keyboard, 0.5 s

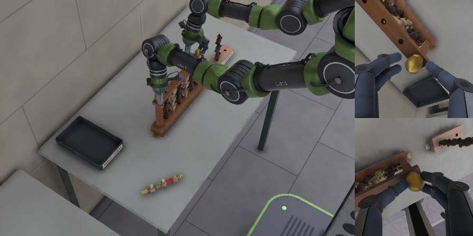R 83 1261 1341, 21 96 17, 74 -27 61, 18, tips 0 -17 143, 12 19 146, -12 17 145. L -70 1259 1109, -4 96 27, 13 27 -95, 41, tips 0 29 145, 12 -29 146, -12 -29 146. Base. Camera 1481, 0 78 62, 100 0 0

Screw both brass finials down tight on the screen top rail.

R> x15 L> d2 w2 q59 x1 index 0 2 0 middle 0 3 0
